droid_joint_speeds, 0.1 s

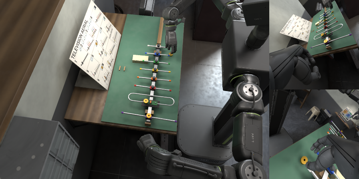R joints 90 71 -102 122 117 -60 -66, 363 -197 73, 0 0 -100, -25 97 0, 33, tips 12 17 105, 20 61 105, 5 62 105, -8 34 56, -18 33 50. L joints 89 91 -80 96 121 -78 -55, 423 432 189, 0 0 -100, -51 86 0, 3, tips 15 -28 91, 15 -51 92, 5 -37 62, -9 -34 56, -18 -33 50. Torso joints 723. Base. Camera 419 700 1122, 10 -49 -87, -99 -16 -2

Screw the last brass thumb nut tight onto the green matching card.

[-0.06, -0.01, -0.02, -0.03, -0.03, 0.04, -0.04, 0.59, 0.000, 0.000, 0.000, 0.000, 0.000, 0.000, 0.000, 0.000, 0.000, 0.000, 0.000, 0.000, 0.000, 0.000, 0.000, 0.00, 0.00, 0.00, 0.00, 0.00, 0.00, 0.00, 0.96, 0.000, 0.000, 0.000, 0.000, 0.000, 0.000, 0.000, 0.000, 0.000, 0.000, 0.000, 0.000, 0.000, 0.000, 0.000, 0.000, 0.000, 0.000, 0.00]
